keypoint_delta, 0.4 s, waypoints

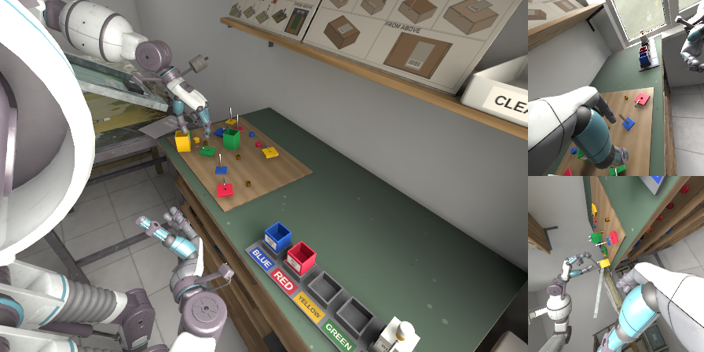R -229 488 434, -70 -50 51, 10 64 76, 119, tips 21 -14 152, 30 130 154, 6 130 155. L -216 468 802, 0 100 -1, -95 1 31, 37, tips 22 -18 153, 21 -98 155, 9 -54 93. Base. Camera 1395, 2 63 78, 100 -3 0

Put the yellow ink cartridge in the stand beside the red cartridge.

R500500500500500500500500500t500500500i500500500m500500500 L426520598492501478506501526t500500500i500500500m500500500 B500500500
